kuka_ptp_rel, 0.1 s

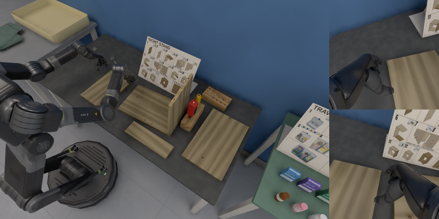R joints 43 11 -34 65 26 -70 49, 593 -98 71, -17 37 -91, 93 -26 -27, 54, tips 15 -1 125, 15 94 125, 6 43 74, -10 40 66, -21 39 60. L joints 44 10 -25 59 28 -70 33, 605 130 71, -21 -35 -91, -95 -16 28, 54, tips 15 1 124, 15 -94 125, 6 -44 74, -10 -40 66, -22 -39 60. Torso joints 328. Base. Camera -26 -811 1050, 48 30 -83, 53 -85 0

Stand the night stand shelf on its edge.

R: PTP_REL {A1 -0.16, A2 -0.49, A3 -0.12, A4 -1.46, A5 -0.27, A6 1.33, A7 -0.27}
R: GRIP(54.2)
L: PTP_REL {A1 -0.19, A2 -0.40, A3 -0.09, A4 -1.30, A5 -0.18, A6 1.30, A7 -0.32}
